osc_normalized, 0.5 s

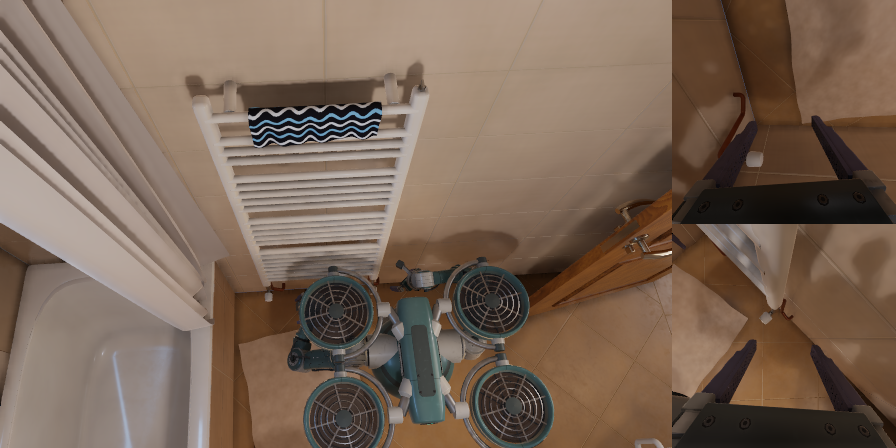R 303 -13 507, 30 20 -93, 65 -76 5, 80. L 258 391 317, 8 33 -94, -99 -4 -10, 80. Camera -270 303 2353, 41 -4 -91, -7 -100 1

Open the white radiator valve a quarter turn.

[0.000, 0.000, 0.000, 0.000, 0.000, 0.000, -1.00, 0.033, 0.102, -0.049, -0.260, -0.455, -0.091, -0.80]
